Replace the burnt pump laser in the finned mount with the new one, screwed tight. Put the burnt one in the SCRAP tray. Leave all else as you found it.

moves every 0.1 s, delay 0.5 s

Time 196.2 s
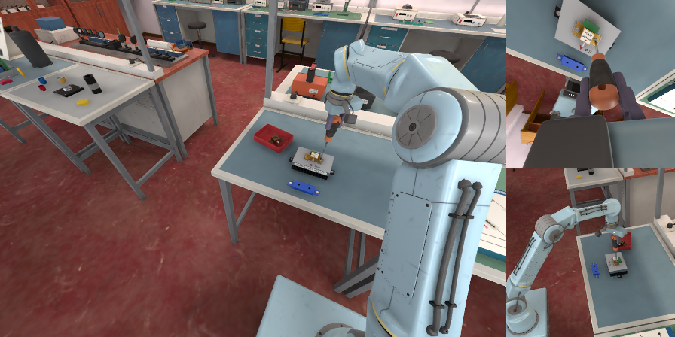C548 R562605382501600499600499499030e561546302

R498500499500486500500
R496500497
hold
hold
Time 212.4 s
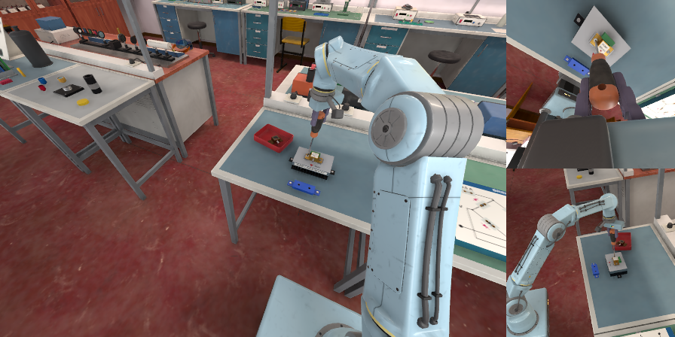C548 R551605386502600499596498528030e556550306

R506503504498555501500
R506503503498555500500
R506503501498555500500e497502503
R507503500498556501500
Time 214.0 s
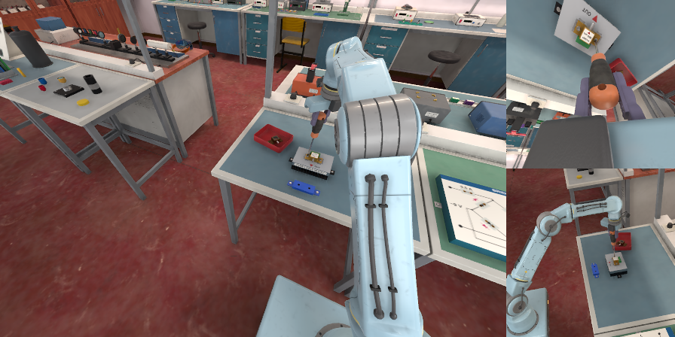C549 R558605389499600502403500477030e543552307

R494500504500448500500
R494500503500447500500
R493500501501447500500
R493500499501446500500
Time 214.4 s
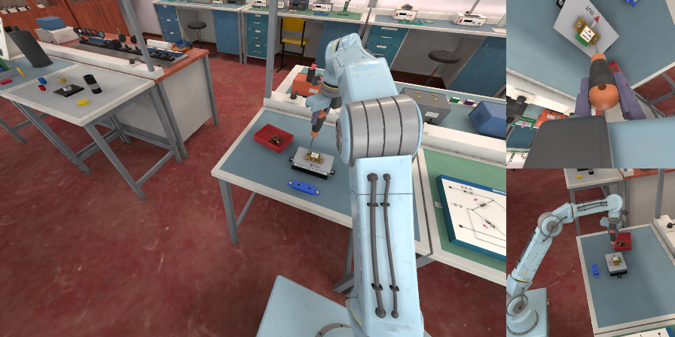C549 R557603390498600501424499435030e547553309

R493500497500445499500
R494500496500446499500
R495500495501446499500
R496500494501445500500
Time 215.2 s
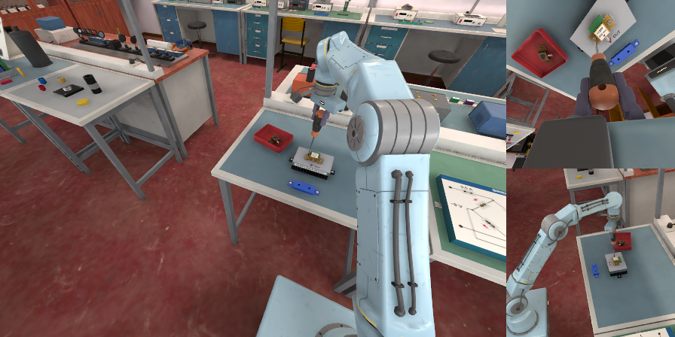C549 R552603390500600498569498428030e552553309

R503499493500445500500
R504499494500446499500
R505500495501448499500
R506500496501448500500
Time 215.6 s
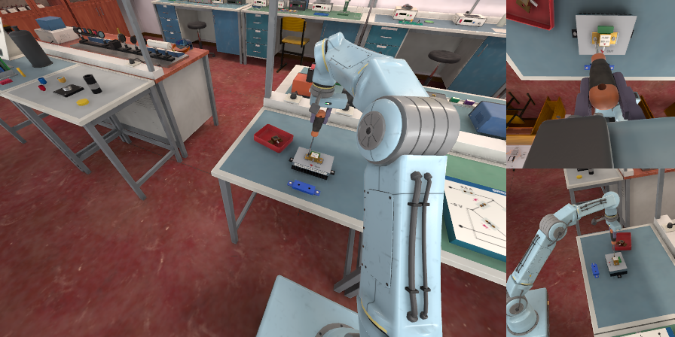C548 R551604387502600498599498512030e556550306

R506499497500448500500
R507500500500449500500
R506501501500450500500
R506500500501461500500
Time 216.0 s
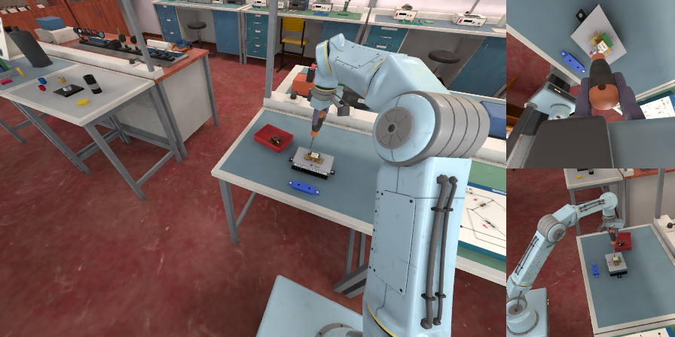C549 R552604384503600500559498581030e561548303

R502499500501481500500
hold
hold
hold
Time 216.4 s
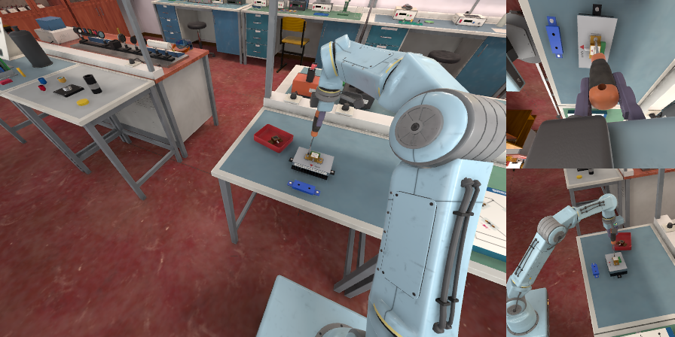C549 R555604384502600502485499599030e566548302

R500505499
R500508499499503500500
R498505500499521500500
R494502499499540500500
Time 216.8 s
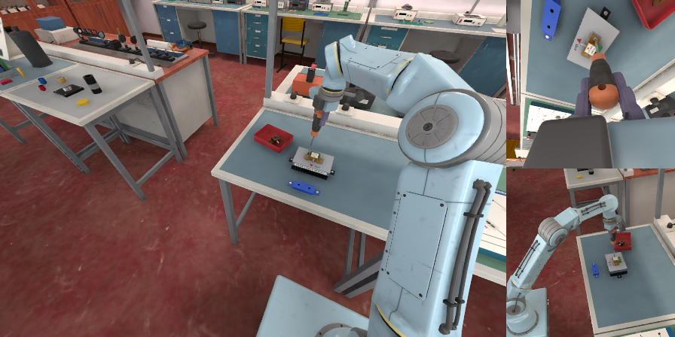C549 R556603384502600503469498595030e567547302

R493503500499550500500
R493503501499552500500
R494503503499553500500
R495503504499554500500
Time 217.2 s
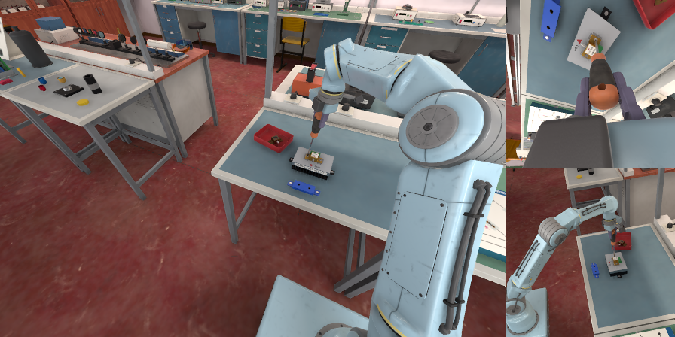C548 R555605384502600502481498598030e566548302

R496503505499555500500
R497503506499555500500
R498503507499556500500
R499503507499556500500
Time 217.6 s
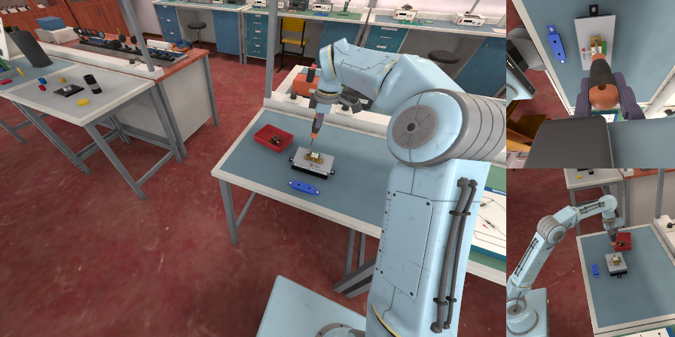C548 R553605384503600501546498589030e561548303

R501503507498556500500
R503503507498556500500
R504503506498556500500
R505503504498556500500
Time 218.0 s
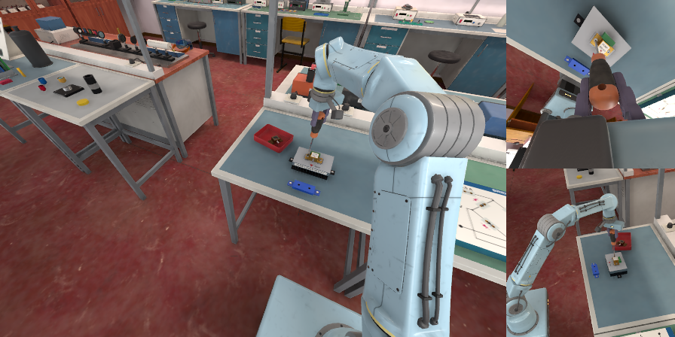C548 R551605386502600499596499527030e556550306

R506503504498556500500
R506503502498556501500
R507503501498556501500
R507503499498556501500
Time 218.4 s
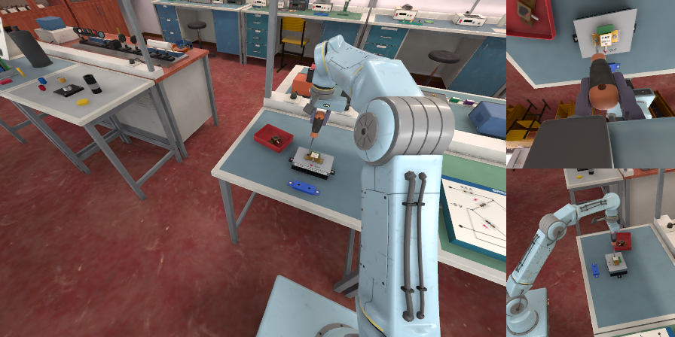C548 R551605390500600499578500438030e552553309

R506504498498556501500e496500501
R506504497498556501500
R505504496498554501500
R504504495498553501500
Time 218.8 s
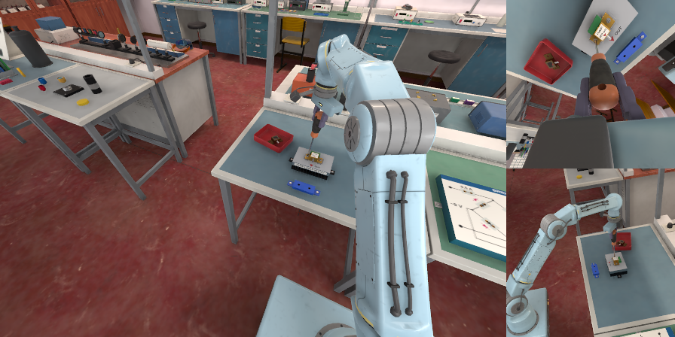C548 R554605391498600500517500401030e549554310

R503504494498553501500
R502502495499544501500
R500497497499523501500
R498495500499496500500
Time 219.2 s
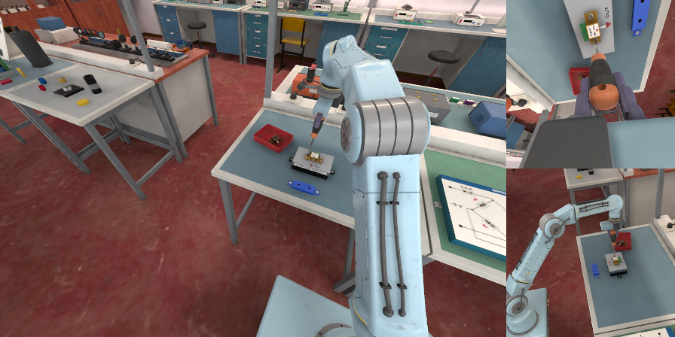C548 R557605391498600502439500421030e546553309

R497496503500470500500
R497499505500454500500
R497500505500449500500
R495500505500448500500
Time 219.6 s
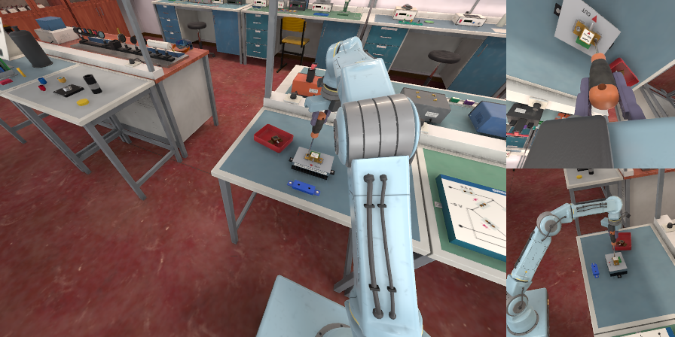C548 R558605389499600503403500477030e543552307

R494500503501447500500
R493500502501446500500
R493499500500445499500
R493500499500446499500
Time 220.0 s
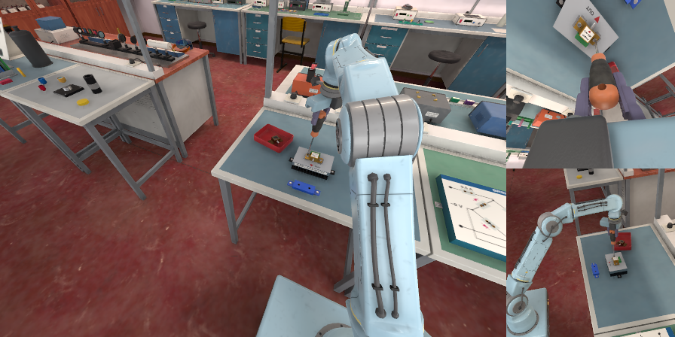C549 R557604390498600501425499434030e547553309

R493500498500445500500
R494500496501446500500
R495500495501445499500
R496499494501445499500
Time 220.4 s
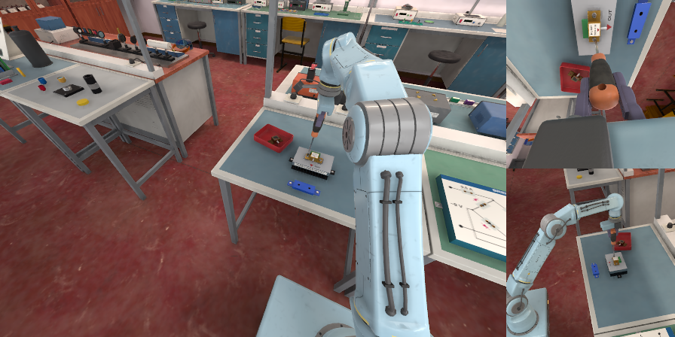C548 R554603391498600499497499400030e550554310

R498500493500446499500
R499500493500445499500
R500500493500445500500
R501500493500445500500
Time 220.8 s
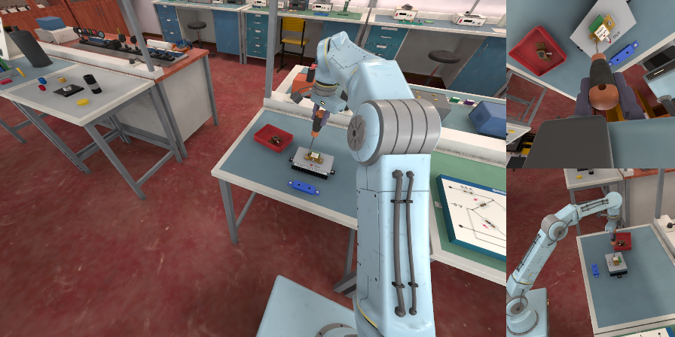C549 R551604390499600498572499430030e553553309

R503500493501445500500
R504499494501447500500
R505500496500447499500
R506500497500448499500
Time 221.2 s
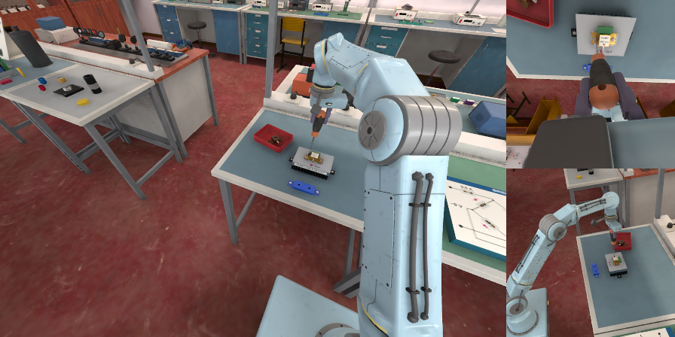C548 R551604387502600498599498516030e556550306

R506500498500448500500
R507499499501450500500
R506500500501451500500
R505500500500465500500
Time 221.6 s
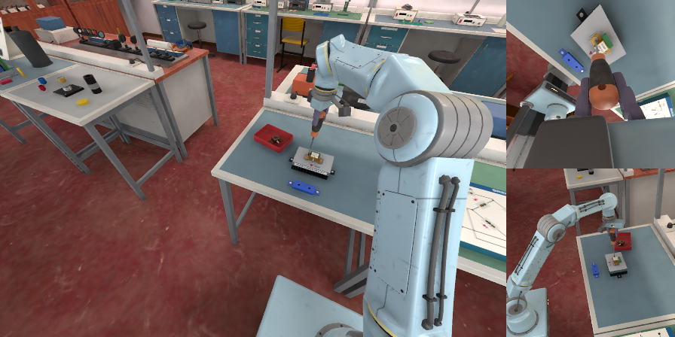C548 R552604384503600500556498583030e561548303

R502500501500485500500
hold
hold
R500504500
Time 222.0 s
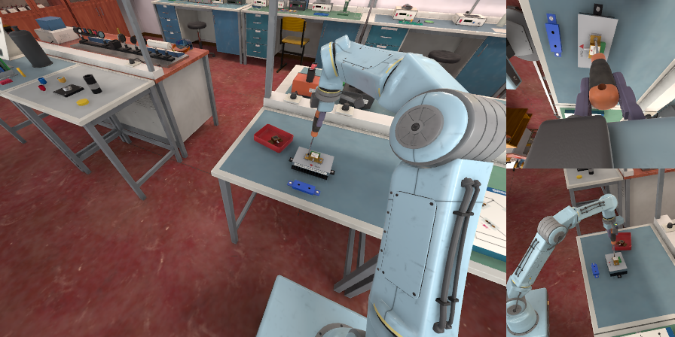C548 R555604384502600502481498598030e566547302

R500508499500504500500
R498506499500521500500
R495502499499540500500
R493502501499550500500
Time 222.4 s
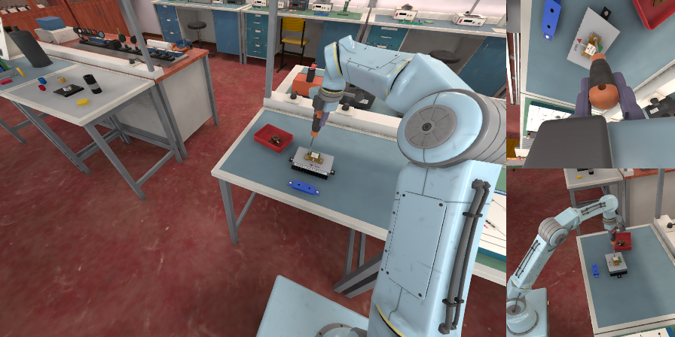C548 R556604384502600502468498595030e567547302

R493502501499553500500
R494503502499553500500
R494503504499555500500
R495503505499555500500
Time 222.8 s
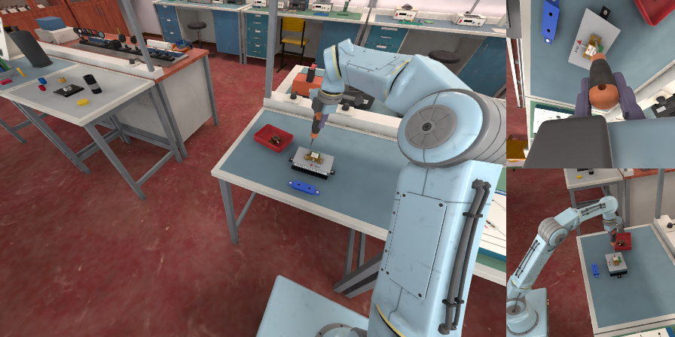C548 R555605384502600502498498600030e565547302

R497503506499556500500
R498503507499556500500
R500503507498556500500
R501503507498556500500
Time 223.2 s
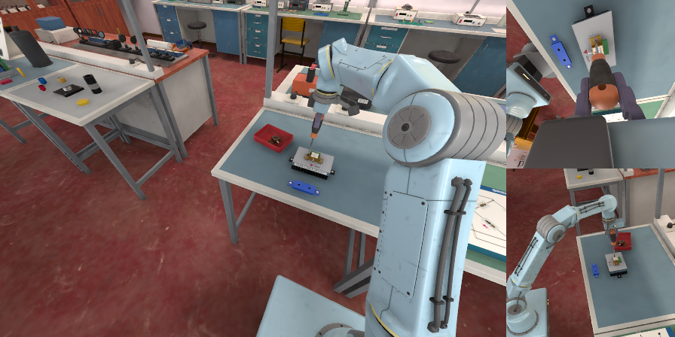C548 R552605384502600501563498578030e559548303

R502503506498555500500
R503503505498555500500
R505503504498556500500
R506503504498556501500
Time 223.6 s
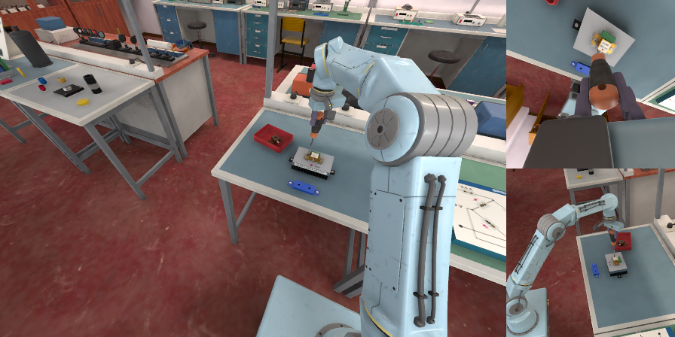C548 R550605387502600499600499505030e554550307

R506503502498555501500
R506503501498555501500
R506503500498556501500e496502501
R506503499498556501500
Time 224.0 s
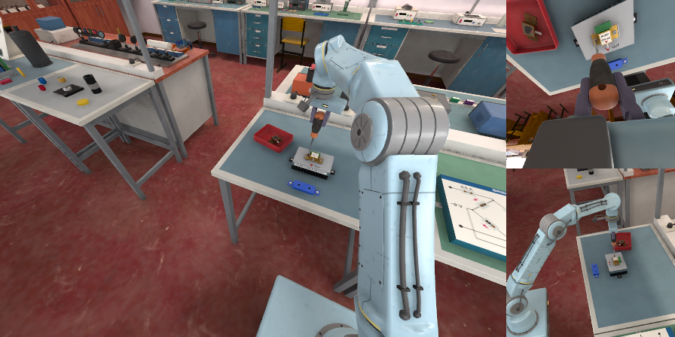C548 R552605390499600499563500422030e551553309

R506503497498555501500
R505503496498553501500
R504504494499554501500
R503504493499554501500
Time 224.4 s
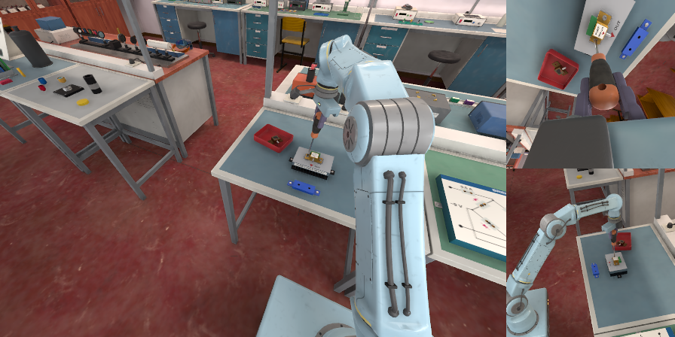C548 R554605391498600501496500400030e549554310

R502502495498543501500
R500497498498523501500
R498495500499497500500
R497496503500470500500
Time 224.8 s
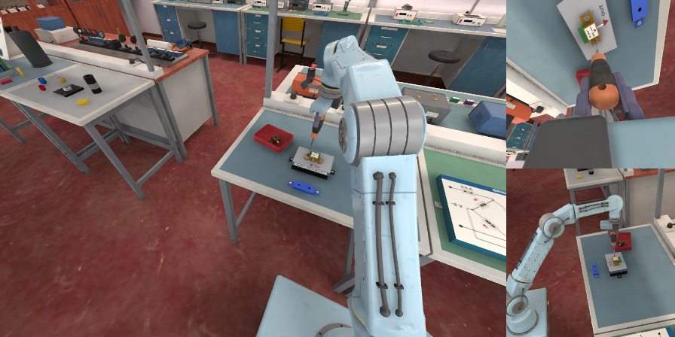C548 R558605390498600502418500442030e545552308

R497499505500453500500
R497500505500448500500
R495499504501448500500
R494500503501447500500
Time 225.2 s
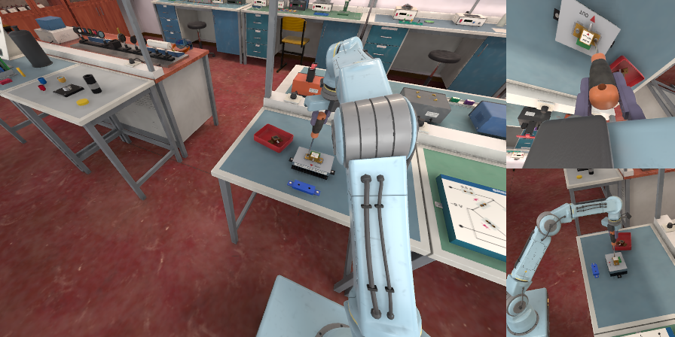C549 R558604388499600502403499477030e543552307

R493500502500446499500
R493500501500445499500
R493500499500446500500
R494500497500445500500
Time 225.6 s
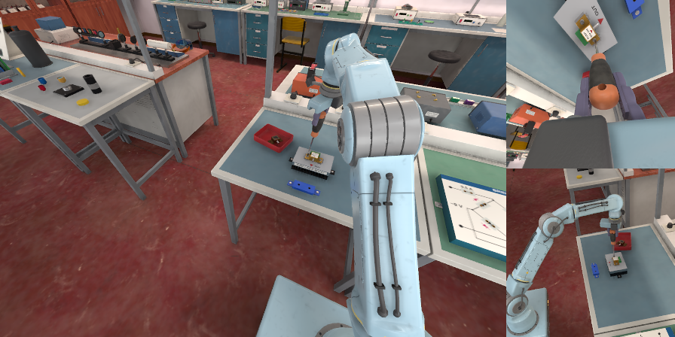C549 R556604391498600500448499415030e548553309

R494500496500445499500
R495500495501445499500
R495500494501445500500
R497500493500445500500
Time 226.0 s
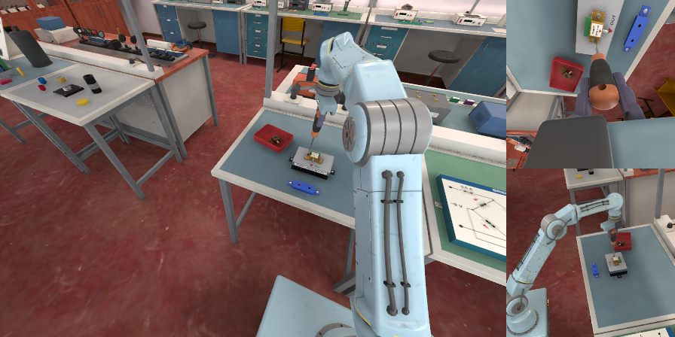C548 R553604391498600498527499404030e551554310

R498499493500445499500
R500500493501445499500
R502500493501445500500
R504499494500446500500
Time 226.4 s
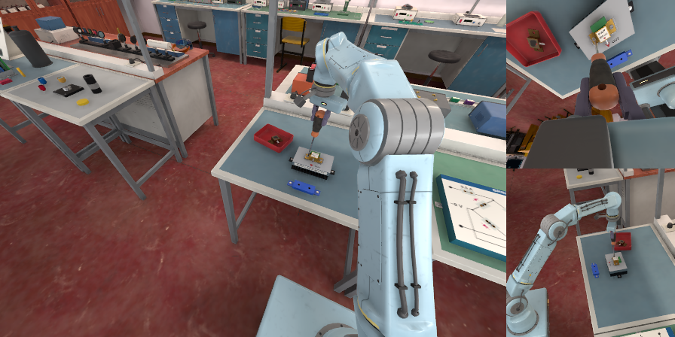C548 R551604389501600498589499455030e553552308

R504500495500447500500
R505500496500447499500
R506499496501449499500
R506500497501448500500
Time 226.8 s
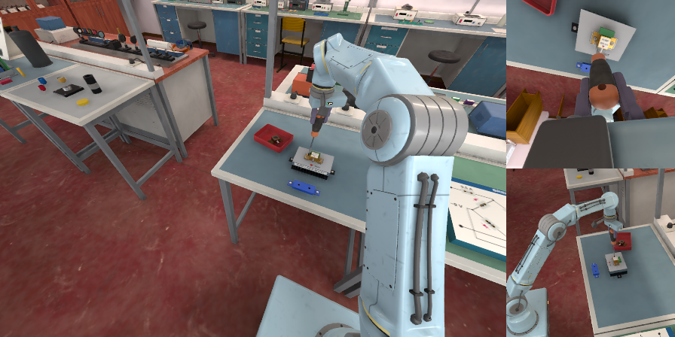C549 R551604386502600499596498527030e557549305

R507500499500449500500
R507500501500450500500
R504500501500465500500
R502500500500486500500
